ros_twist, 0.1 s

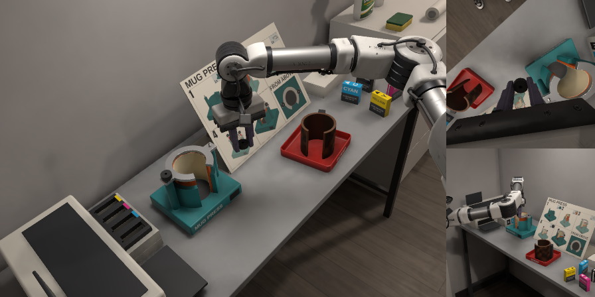R 714 206 194, -1 -1 -100, -4 100 -1, 26. Base. Camera 43 439 816, 72 -20 -66, -36 -93 -12

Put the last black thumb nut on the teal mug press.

twist: {linear: {x: 0.186, y: 0.142, z: -0.004}, angular: {x: -0.04, y: -0.01, z: 1.48}}
gripper: {position: 0.000}
cmd_vel: {linear: {x: 0.000, y: 0.000}, angular: {z: 0.00}}
